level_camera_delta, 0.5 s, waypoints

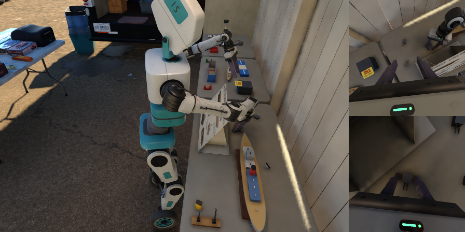R 428 1001 1158, -12 97 18, 83 0 56, 56. L 422 699 1386, 36 91 -20, -47 0 -88, 70. Base. Camera 1016, 0 61 79, 100 0 0

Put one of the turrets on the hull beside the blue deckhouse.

R500500500500500500470 L500500500 B500500500
